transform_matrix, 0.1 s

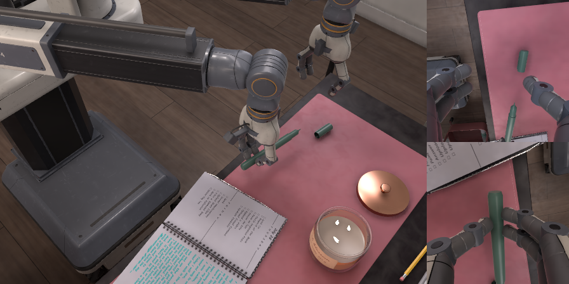R 636 167 68, 0 0 -100, -99 17 0, 8, tips 0 -14 144, 12 11 146, -12 11 146. L 632 390 132, 0 0 -100, 99 -14 0, 60, tips 0 39 145, 12 -38 147, -12 -38 147. Camera 916 -257 796, -41 43 -80, 72 69 0
right matrix: -0.166 -0.986 0.000 0.636 -0.986 0.166 -0.002 0.167 0.002 0.000 -1.000 0.068; gripper: 0.008; thumb: 0.000 -0.014 0.144; index: 0.012 0.011 0.146; middle: -0.012 0.011 0.146
left matrix: 0.141 0.990 0.003 0.632 0.990 -0.141 0.004 0.390 0.004 0.003 -1.000 0.132; gripper: 0.060; thumb: 0.000 0.039 0.145; index: 0.012 -0.038 0.147; middle: -0.012 -0.038 0.147

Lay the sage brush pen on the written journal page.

right gripper: 0.000; thumb: 0.000 0.008 0.133; index: 0.012 -0.007 0.138; middle: -0.012 -0.008 0.137
left matrix: 0.142 0.990 0.000 0.613 0.990 -0.142 0.003 0.397 0.003 0.000 -1.000 0.139; gripper: 0.066; thumb: 0.000 0.043 0.145; index: 0.012 -0.042 0.147; middle: -0.012 -0.042 0.147
